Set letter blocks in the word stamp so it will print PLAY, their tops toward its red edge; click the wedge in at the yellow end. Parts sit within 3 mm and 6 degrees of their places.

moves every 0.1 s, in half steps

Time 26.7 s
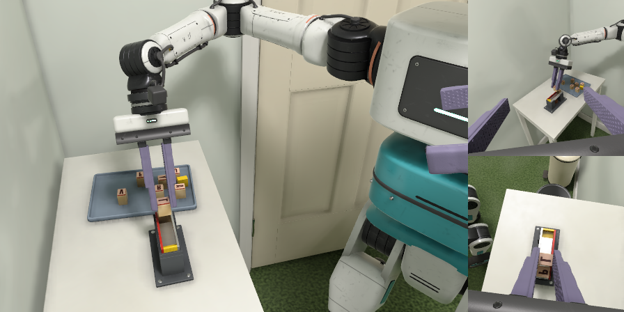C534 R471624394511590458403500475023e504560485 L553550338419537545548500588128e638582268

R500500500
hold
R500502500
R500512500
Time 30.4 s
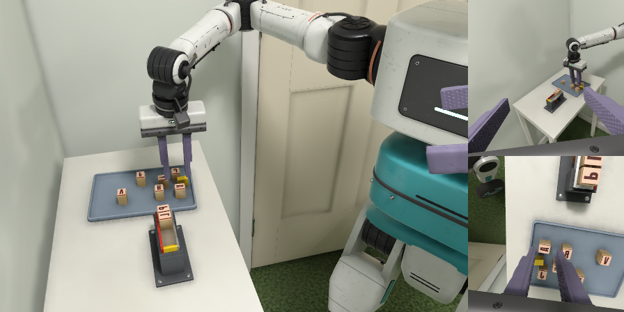C534 R473635434498599512402500481034e512559491 L553550338419537545548500588128e639582268

R502526527514502503500
hold
hold
R500500500
R500504500
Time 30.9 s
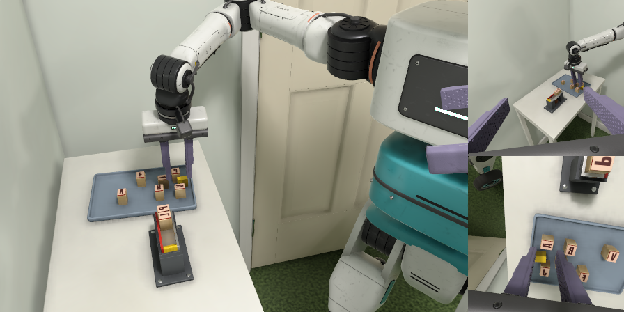C534 R473638438496598518402500482034e511559490 L553550338419537545548500588128e639582268

R500524500
R500544500500498498500
R498546500
R500534500500500500500
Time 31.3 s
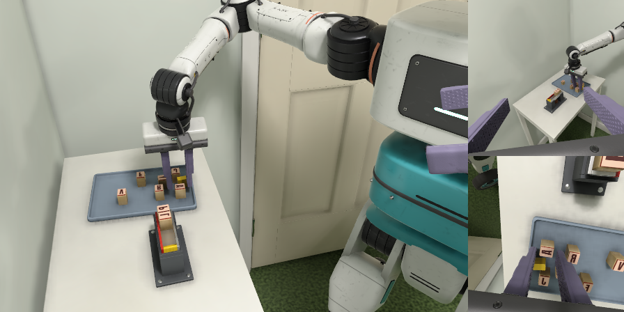C534 R473646438497598518402501481034e509559489 L553550338419537545548500588128e639582268

R500518500
hold
hold
R500500500500500500466
hold
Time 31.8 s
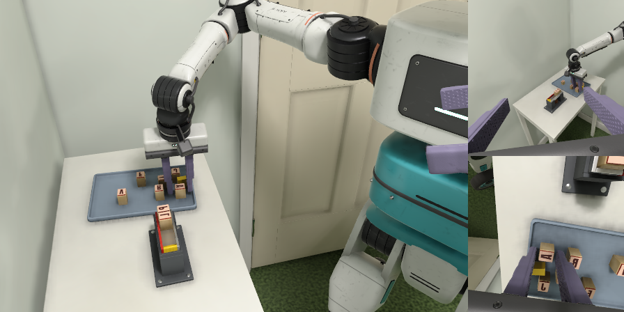C534 R473648438497598518402500482034e509559489 L553550338419537545548500588128e639582268

hold
hold
hold
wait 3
R500464500
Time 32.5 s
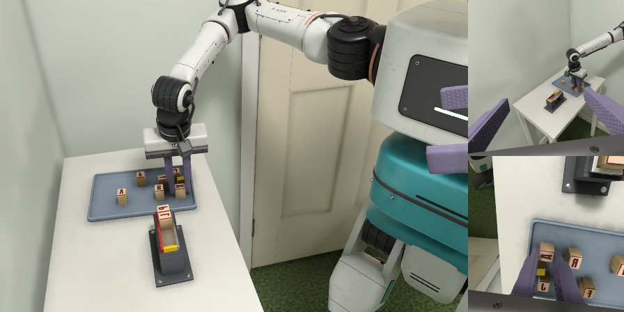C534 R473648438497598518402500482023e509559489 L553550338419537545548500588128e639582268

R500434500500502500500
R500442500500516500500
R500464498500532500500
R499474498500538500500
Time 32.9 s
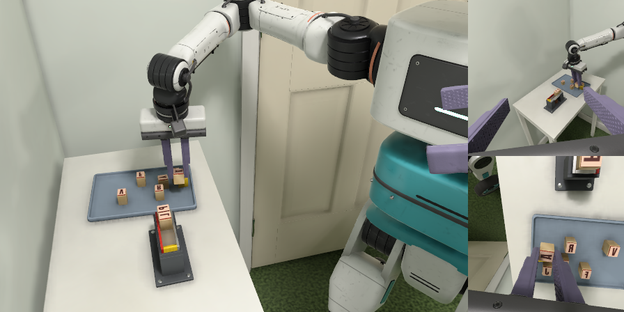C534 R473637437499598518400500494023e510558490 L553550338419537545548500588128e639582268

R499476496500538500500
R501476494500538500500
R500476492500538500500
R500478490500538498500
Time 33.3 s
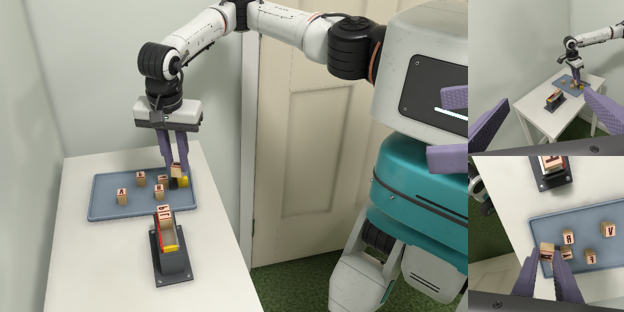C534 R473631436504598517403500523023e509559489 L553550338419537545548500588128e639582268

R499480487502538500500
R499482485502538500500
R500482484500536500500
R498484481500536500500
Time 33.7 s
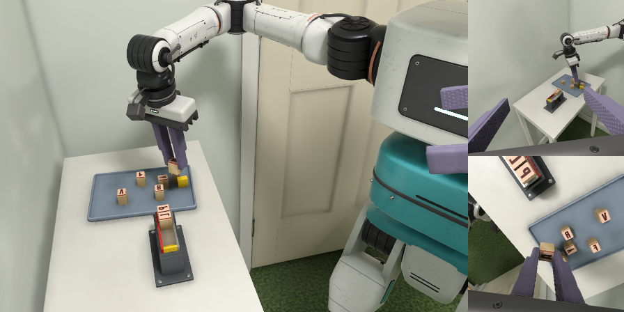C534 R473627433509598516413500550023e506559486 L553550338419537545548500588128e639582268

R499486479500538500500
R499488477500538500500
R499492477500538500500
R499494477500538500500
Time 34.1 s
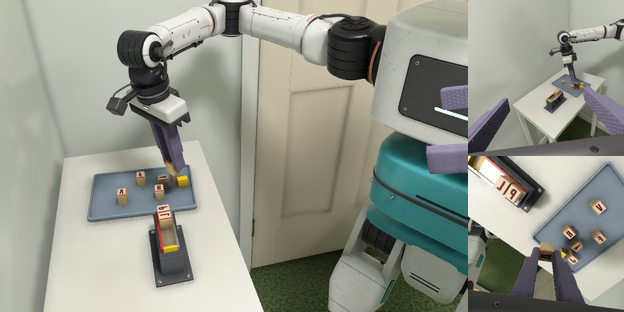C534 R473624428514598513432500573023e503560483 L553550338419537545548500588128e639582268

R499494477500538500500
R500494475500538502500
R500496475500538502500
R500498475500538500500
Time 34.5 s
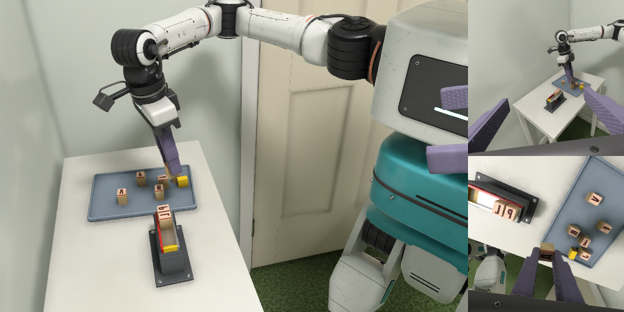C534 R473623423516598508456500590023e501560481 L553550338419537545548500588128e639582268

R500500475498538500500
R500500475498538500500
R500500475500538500500
R498500475500536500500
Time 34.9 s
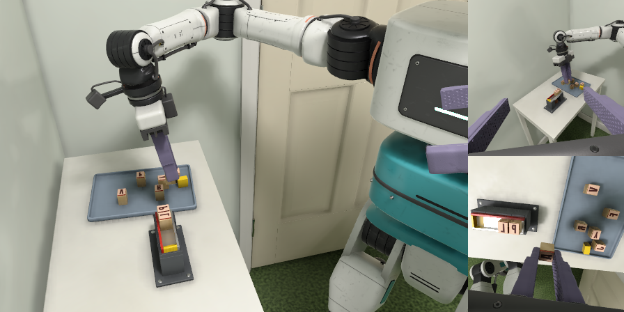C534 R473623417518598503484500599023e500561480 L553550338419537545548500588128e639582268

R498500475500536500500
R500500475500538500500
R502500476500538500500
R500500475500538500500
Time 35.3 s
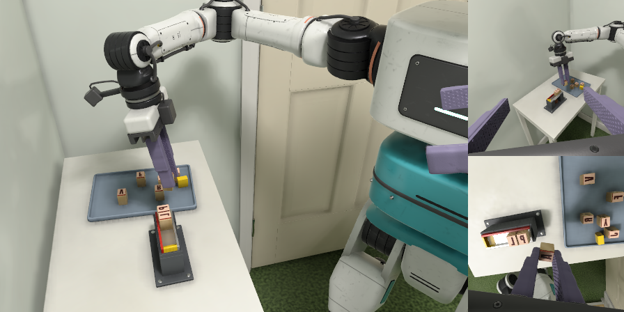C534 R472623412518598498512500599023e498561478 L553550338419537545548500588128e639582268

R500502475500538500500
R500502475500538500500
R500500475500538500500
R500500475500538500500
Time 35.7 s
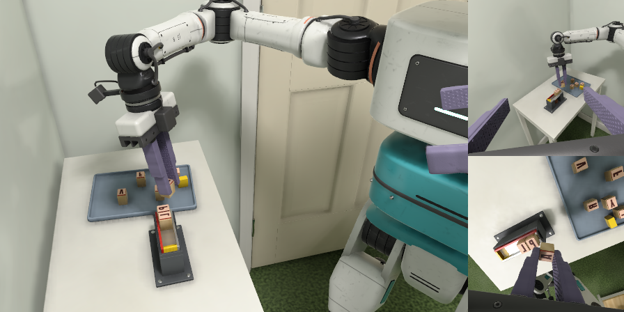C534 R472623406517598493541500591023e497562477 L553550338419537545548500588128e639582268

R500502475500538500500
R498502475500538500500
R498502475500538500500
R500502475500538500500
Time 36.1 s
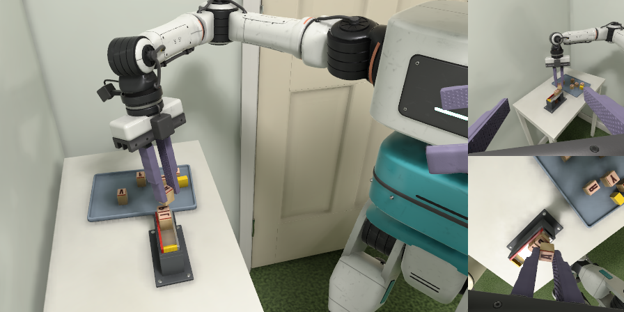C534 R472624401514598488566500576023e496562476 L553550338419537545548500588128e639582268

R500502475500538500500
R500502475500538500500
R500502475500538500500e495494495 Le500498500
R500502475500536500500
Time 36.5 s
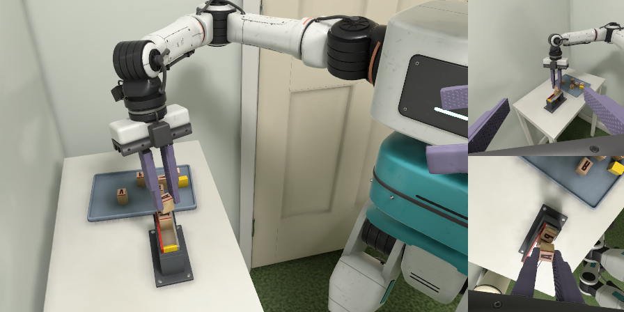C534 R472624395510598485585499553023e495562474 L553550338419537545548500588128e639581268

R498502475500536502500
R499506477500538500500
R499504477500536500500
R501502486500522500500
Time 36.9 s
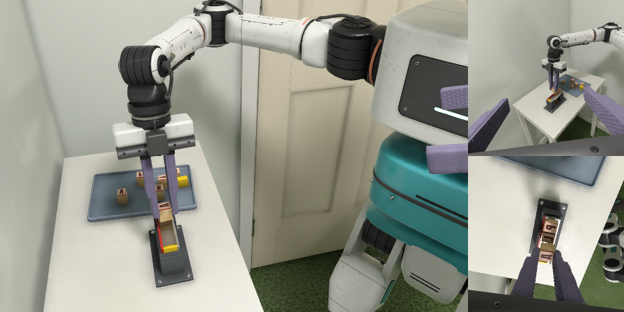C534 R472625390505598483596500528023e494562472 L553550338419537545548500588128e639581268

hold
hold
hold
R498512500
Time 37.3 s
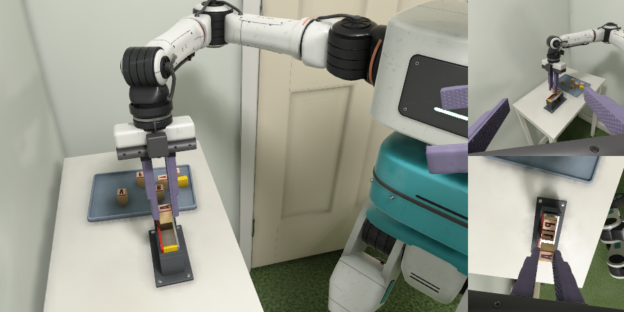C534 R472625389504598483597500525023e494562472 L553550338419537545548500588128e639581268

R498524500
R498526500
R500520500
R500516500
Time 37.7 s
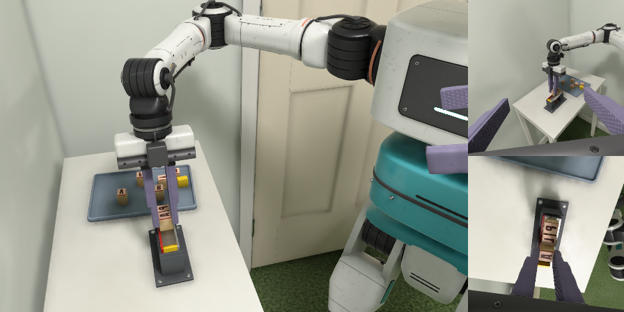C534 R472630389505598483597500525023e494563472 L553550338419537545548500588128e639581268

R500514500
R500514502
R500514502
R500512502
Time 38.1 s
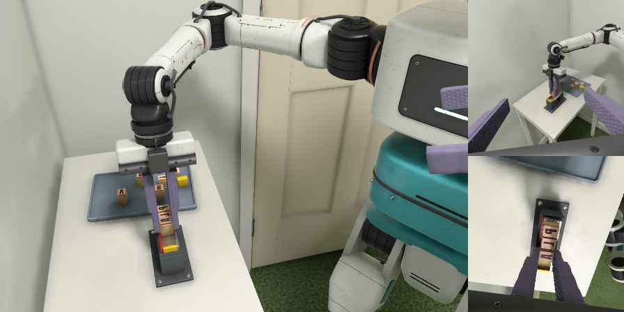C534 R472633389505598483597500525023e494563472 L553550338419537545548500588128e639581268

R500510502
hold
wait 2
R500504500500500500511
hold
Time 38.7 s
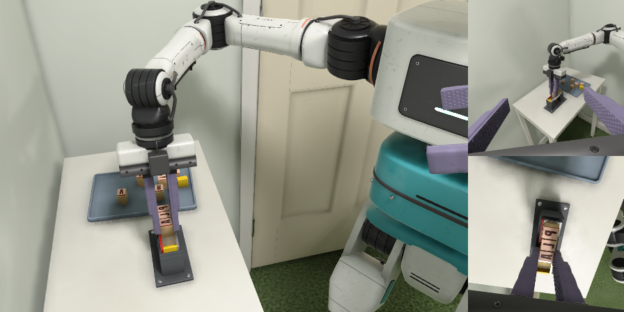C534 R472634390504598482597500525023e494563472 L553550338419537545548500588128e639581268

hold
hold
hold
hold
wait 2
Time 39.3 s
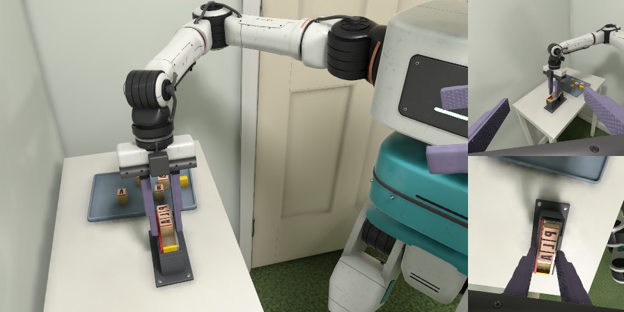C534 R472635390504598483597500525034e494563472 L553550338419537545548500588128e639581268

R500472502
R498448508504502501492
R493444535514502503500
R490454568519500505500
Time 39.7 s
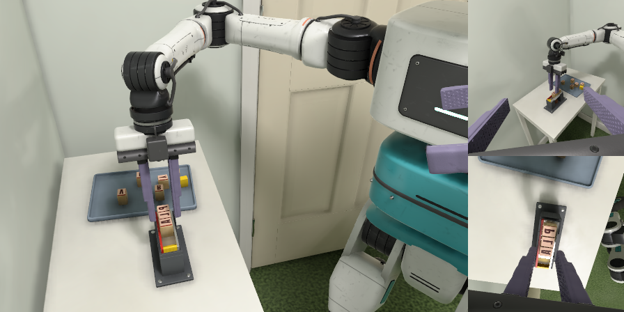C534 R471626393503599487597500524030e494562473 L553550338419537545548500588128e639581268

R485472589523500506500
R482490599526502504500
R484506599526502504500
R484518599525502506500
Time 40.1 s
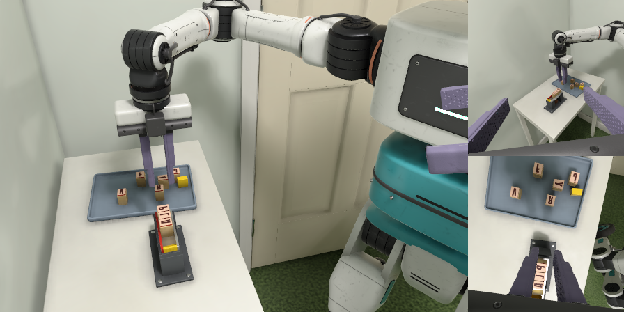C534 R468623414499600505597500523026e499561479 L553550338419537545548500588128e639582268

R485530595525500506500
R484540591526500504500
R485544589525502506500
R485544587523502506500
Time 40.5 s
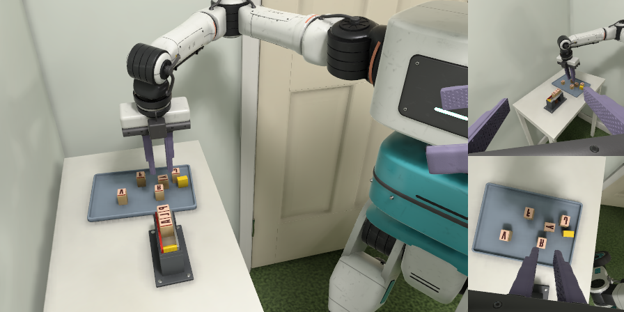C534 R464631434495597523597500522026e504560484 L553550338419537545548500588128e639582268

R488540573521500505500
R490532557517500504500
R494516534
R497504512
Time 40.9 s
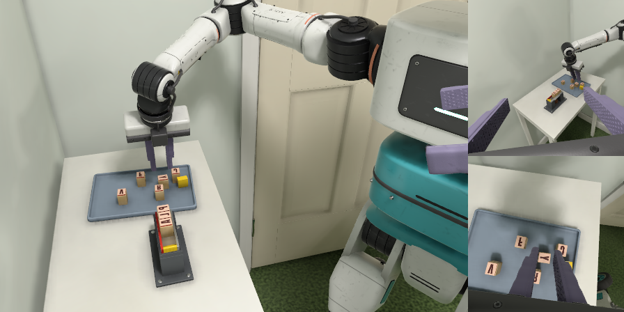C534 R462637447492593535598500522026e506559486 L553550338419537545548500588128e639581268

hold
hold
hold
hold
R500520498
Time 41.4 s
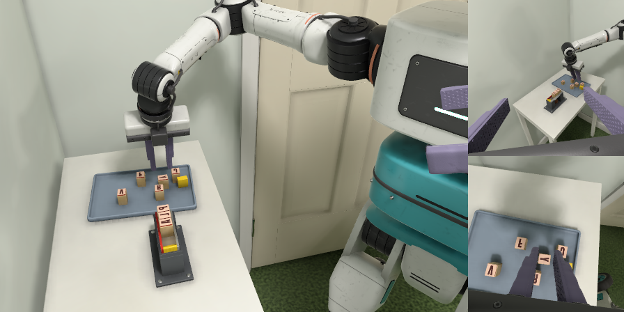C534 R462638447492593535598500522026e506559486 L553550338419537545548500588128e639581268

R501538496502500500500
R500540498
R499532498
R500522500
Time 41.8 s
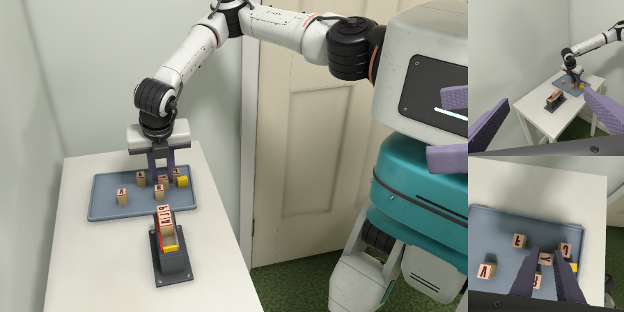C534 R462645447492593536598500522026e504560484 L553550338419537545548500588128e639581268

R500520500498500500474
R500522502
hold
hold
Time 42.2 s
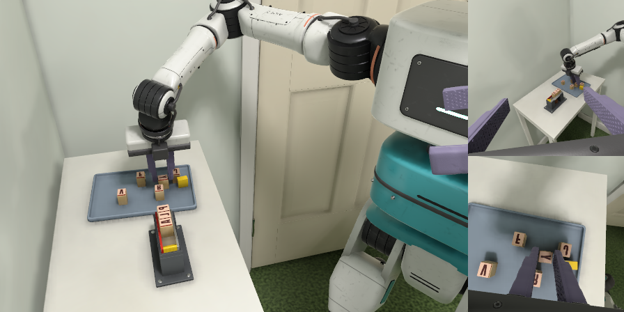C534 R462645446493593536598499522026e503561483 L554550338418536545548500588128e639582268

hold
hold
hold
hold
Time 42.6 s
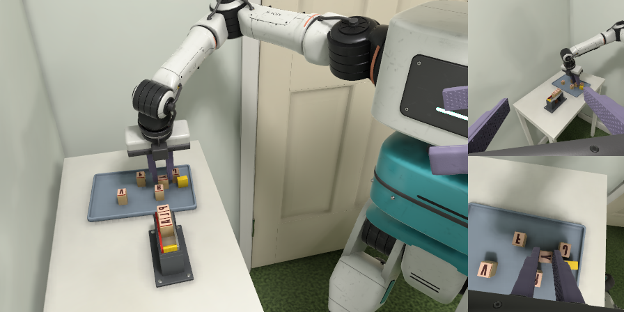C534 R462645446493593536598499522023e503561483 L554550338418536545548500588128e639582268

R501520506498500501513
hold
hold
hold
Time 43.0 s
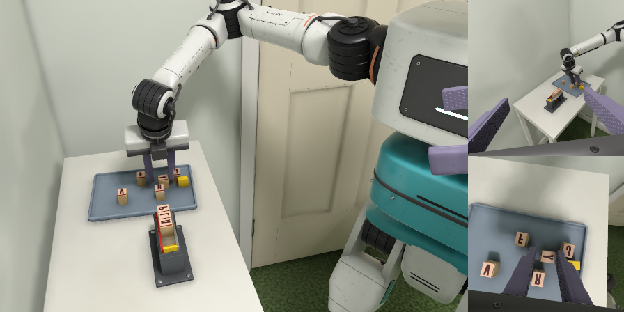C534 R461645446492593536598500522035e503561483 L554550338419536545548500588128e639582268

R504512507
R504494507
R505474505500500500535
R501454502e511498513
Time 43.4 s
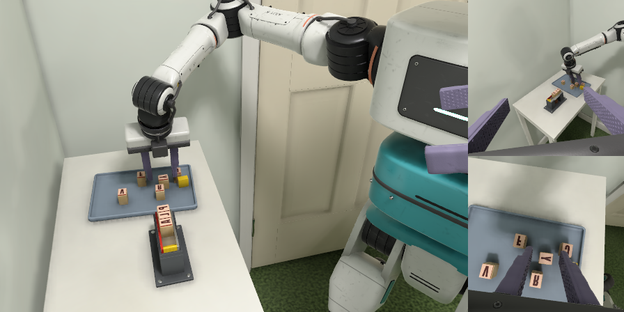C534 R462644447493593536598499522046e504560485 L553550339419537545548500587128e639582268

R500450500e510500511
R500458500e506498508
R500472500e503498503
Re500498502
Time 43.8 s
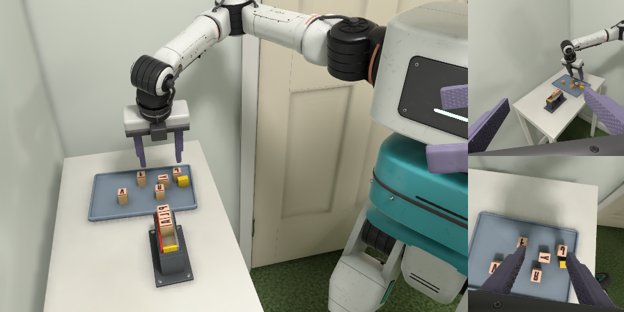C534 R462633447492593535598500522070e506560486 L553550338419537545548500587128e638581268

R500500500500500500500
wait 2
R500500500
R500500500500500500460
R500506500500500500460
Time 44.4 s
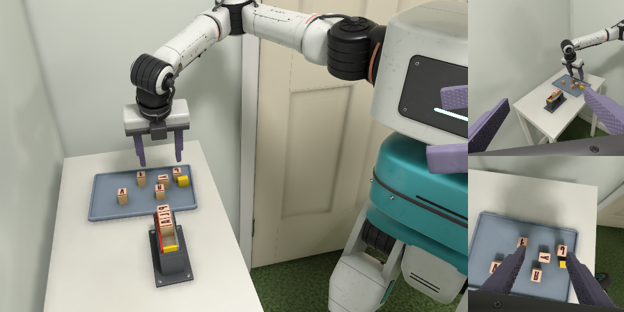C534 R462633447492593535598500522070e506560486 L553550338419537545548500588128e639581268

R500512500500500500460
R500514502
R500516502500500500471
R500516500
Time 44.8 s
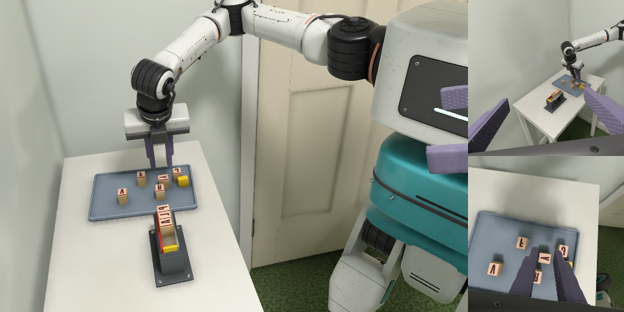C534 R462636447492593536598500522026e506560486 L553550338419537545548500588128e639581268

R500514500
R500514500
R500514500
R500514500
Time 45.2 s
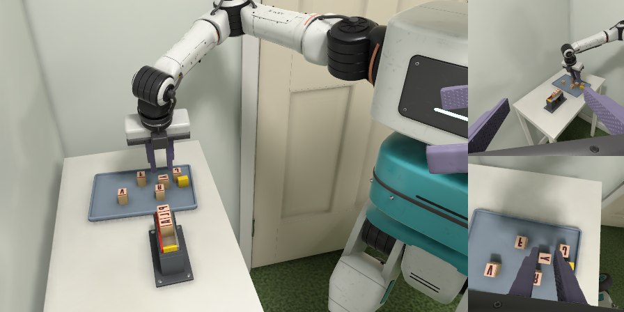C534 R462639447492593536598500522026e505560485 L553550338419537545548500588128e639581268

R500514500
R500514500
R500514500
R500514500
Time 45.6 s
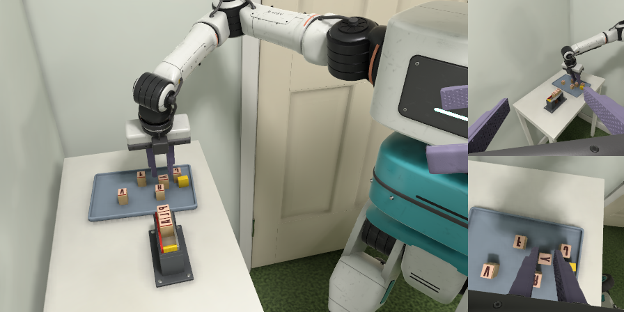C534 R462643447492593536598500522026e505560485 L553550338419537545548500588128e639581268

R500514500
R500514500
R500514500
R500514500
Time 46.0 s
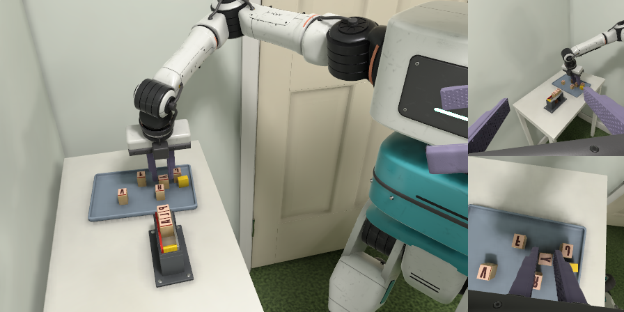C534 R462646447492593536598500522026e504561484 L553550338419537545548500588128e639581268

R500512500
R500508500
hold
hold
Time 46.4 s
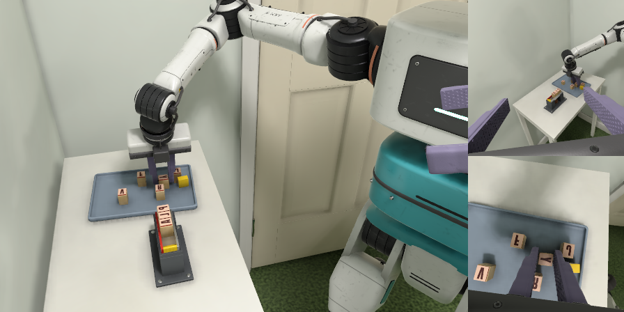C534 R462647447492593536598500522026e504561484 L553550338419537545548500588128e639581268

R500500500498500500474
hold
hold
hold
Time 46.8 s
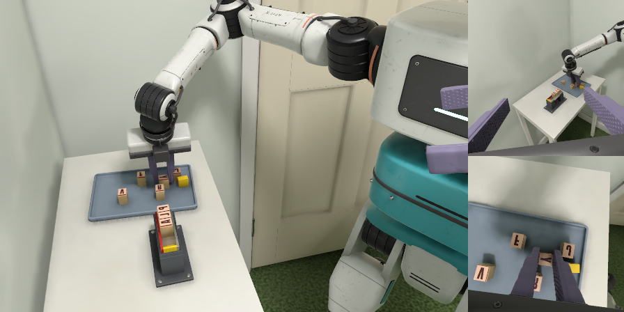C534 R462648447493593535598500522023e504561484 L553550338419537545548500588128e639582268

hold
hold
R500466500
R500434500500496500500
R500440498500484500500
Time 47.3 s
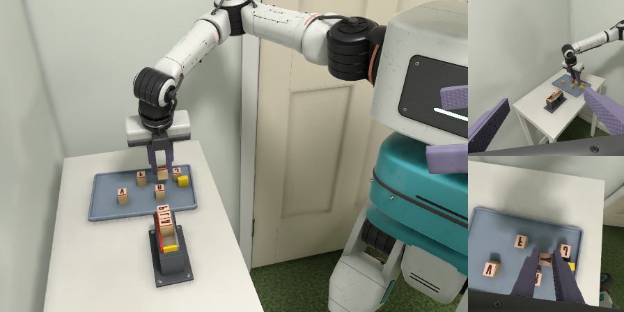C534 R462639447491594534597500525023e506560486 L553550338419537545548500588128e639581268

R500460498502470500500
R501470496502464500500e519500517
R501472494500462500500e521500517
R502472490500462500500e519500515
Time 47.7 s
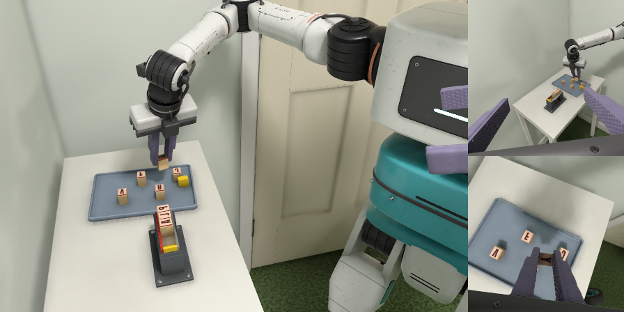C534 R462632446482593531587500550023e510559489 L553550338419537545548500587128e639582268

R501474486500464500500
R502478482500464498500
R503480480500464498500
R504482476500462500500
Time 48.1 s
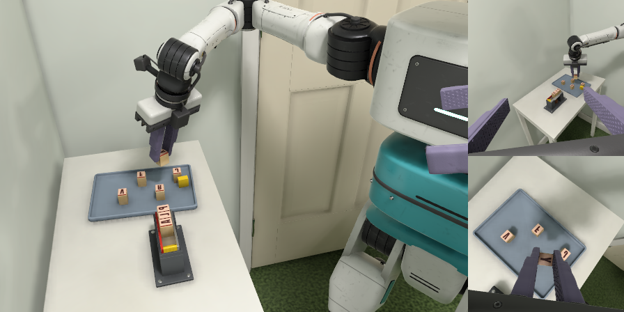C534 R463627442474593525569500572023e513559492 L553550338419537545548500588128e639582268

R504484474498462500500
R504486474498464500500
R505490472500464500500
R505492472500462500500
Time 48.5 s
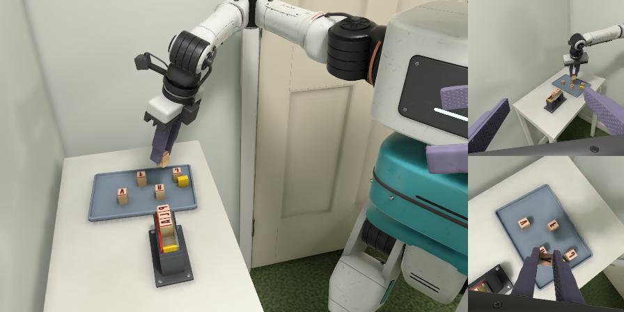C534 R464624436468593517546500589023e515558493 L553550338419537545548500588128e639582268

R507492473500462500500
R505494472498464500500
R505496470498464500500
R505496470500462500500e505506503
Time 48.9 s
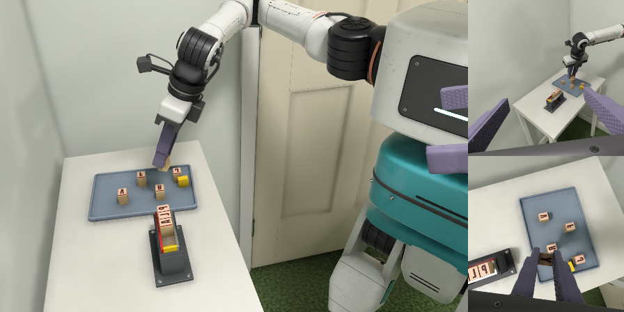C534 R465623429465593506519500598023e517557494 L553550338419537545548500588128e639582268

R505498470500462500500
R505500470500464500500
R505500470500464500500
R505498470498462500500
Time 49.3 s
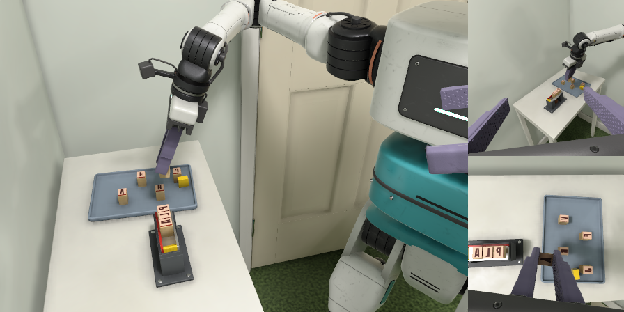C534 R466622423465593496490500599023e518558495 L553550338419537545548500588128e639582268

R505500470498462500500
R505500470500464500500
R505500470500464500500
R505500470500462500500
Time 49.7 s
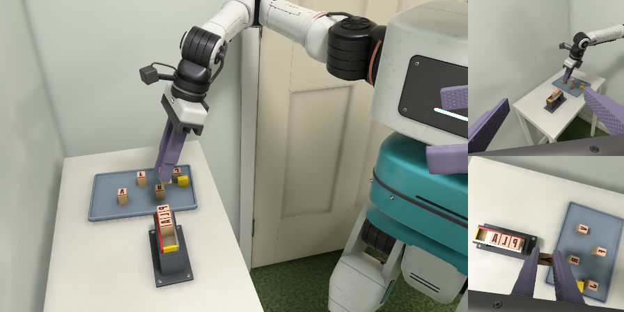C534 R467622416467593486462500593023e518558495 L553550338419537545548500588128e639582268

R505500470500462500500
R505500472500464500500
R507500471498464500500
R505500470498462500500
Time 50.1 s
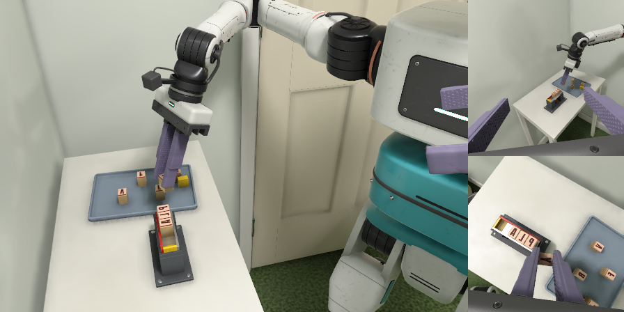C534 R469622410472593477437500578023e517558494 L553550338419537545548500588128e639582268

R505502472500462500500
R505502470500462500500e484510490
R505500470500464500500
R505500470500464500500
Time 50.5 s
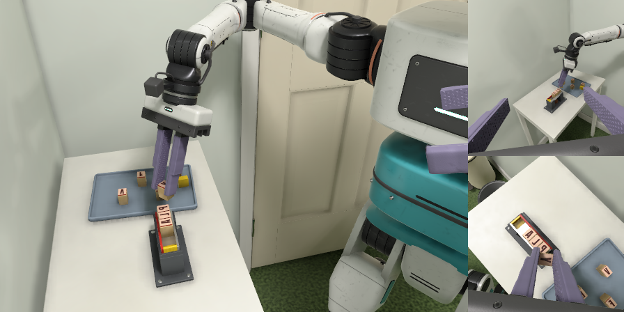C534 R470622403480593471418500557023e514559492 L553550338419537545548500588128e639581268

R507502471500462500500
R505502470500462500500
R505502470500464500500
R505502470500464500500
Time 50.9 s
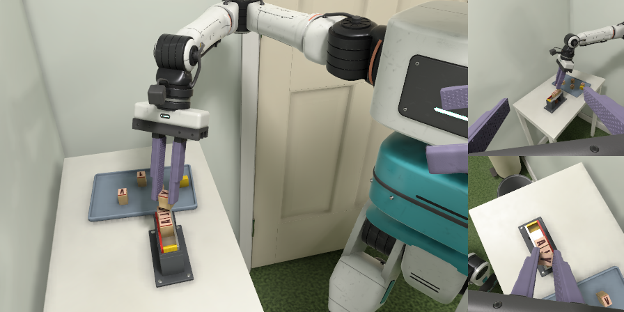C534 R471623397489594466405500532023e509559489 L553550338419537545548500588128e639581268

R505502470500462502500
R505502470500462502500
R505502470500464500500
R505502472500464500500
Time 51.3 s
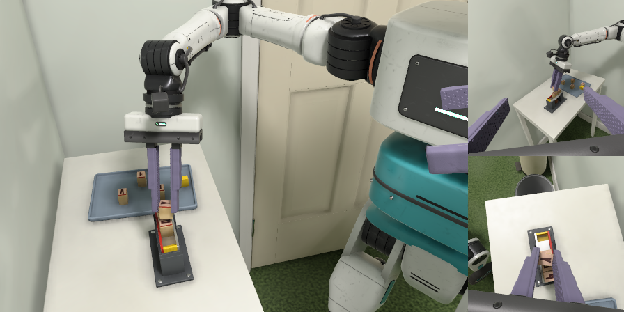C534 R472623390499593465400500503023e504560484 L553550338419537545548500588128e639581268

R505504472500462500500
R505504470500462500500
R505504472500466500500
R504502484500480500500
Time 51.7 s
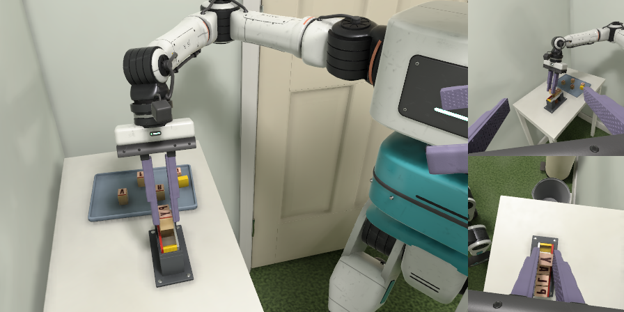C534 R473624384508593465403500477023e498562477 L553550338419537545548500588128e639581268

hold
hold
R500500500500500500500
R500504500
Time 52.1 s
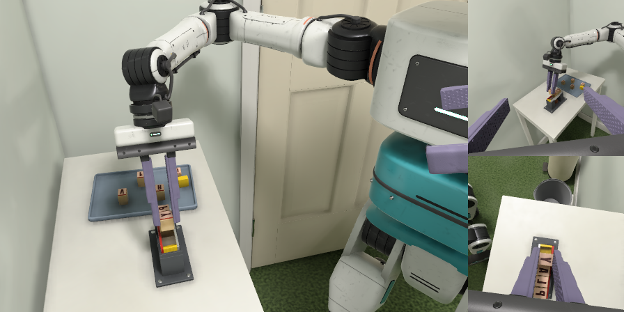C534 R474624384509593465403500476023e497562477 L553550338419537545548500588128e639581268

R500516500
R498526500
R498526500
R500520500
